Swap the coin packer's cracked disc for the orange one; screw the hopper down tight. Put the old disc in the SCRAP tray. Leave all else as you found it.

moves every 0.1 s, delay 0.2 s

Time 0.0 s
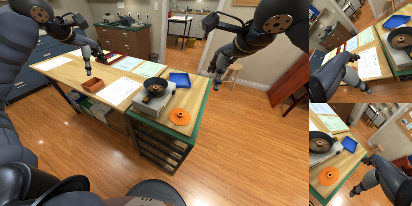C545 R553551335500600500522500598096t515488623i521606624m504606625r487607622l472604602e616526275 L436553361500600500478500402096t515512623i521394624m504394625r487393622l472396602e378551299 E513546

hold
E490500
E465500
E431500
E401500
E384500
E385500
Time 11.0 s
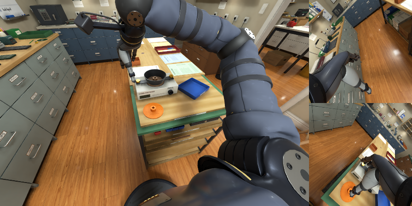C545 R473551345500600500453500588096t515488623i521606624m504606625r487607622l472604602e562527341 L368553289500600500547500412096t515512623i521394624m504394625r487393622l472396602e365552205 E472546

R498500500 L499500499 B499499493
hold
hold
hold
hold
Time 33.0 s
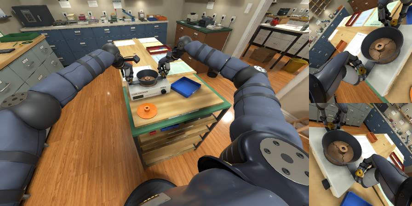C545 R514589408500600500422500563019t515531624i521566625m504564625r487560622l473562609e587553337 L461589390500600500491500400019t515471624i521436626m504438626r488442622l472440609e429546291 E472546

R500495499500494500500 L500495499500494500500
R500498499 L500498499
hold
hold
R503500491500504500500 L504500490500501500500
R505500481500509500500 L509500479500502500500
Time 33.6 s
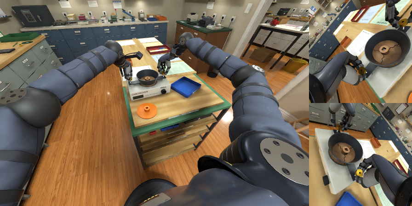C545 R514587408500600500416500555019t515532624i521566625m504564625r487560622l473562609e586553337 L461586390500600500501500400019t515471624i521435626m504438625r488442622l472440609e430544291 E472546

R507499473500514500500 L511500470500504500500t502482495i500511497e470492490
R508499469500516500500 L512502467500504500500t502480493i499513496e472491489
R507506474500513500500 L509509475500503500500t502477492i499514495m500507497
R505514482500509500500 L506514486t502477492
R502519492499505500500 L502517495499501500500t502480493i499513495
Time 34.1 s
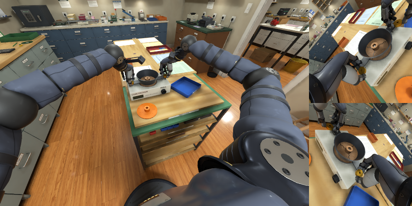C545 R517587396500600501430500571019t515532624i521566625m504564625r487560622l473561609e597553330 L466587378500600500496500400019t515471624i521435626m504438625r488443622l472440609e417541287 E472546

R500518498 L500516499t501485496i500511497m501506498
R500511499 L500509499
L500502499t501485495
Lt501484495
L500500500
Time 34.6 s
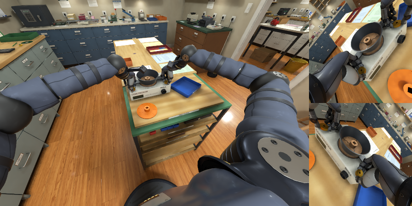C545 R518594392500600500434500575019t515532624i521566625m504564625r487560622l473561609e599554328 L467594375500600500495500400019t515471624i522436626m504438625r488443622l472440609e416544287 E472546

Rt501517495i500489497m500494498 Lt501488497i499508498m500504499
Rt500506498i500496499m500498499 Lt500496499i500503499m500501499
Rt500499500i500501500m500501500r500501500l500501500 Lt500501500i500499500m500499500r500499500l500499500
Rt500498500i499502500m500502500r500503500l500503500 Lt500502500i500498500m500498500r500497500l500497500
Rt500497500i500503500m500503500r500504500l500504500 Lt500503500i500497500m500497500r500496500l500496500
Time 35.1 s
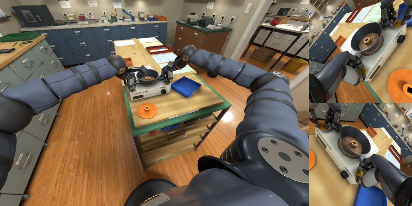C545 R518594392500600500434500575021t515530624i521567625m504565625r487560622l473562609e599554328 L467594375500600500495500400021t515472624i522435626m504438626r488442622l472440609e416544287 E472546

Rt500497500i500504500m500504500r500505500l500505500 Lt500503500i500495500m500496500r500495500l500495500
Rt500497500 Lt500503500i500495500m500494500r500490500l500490500
Rt500497500i500499500r500507500l500506500 Lt501501500i499496500
R500500500i500498500l500505500
hold
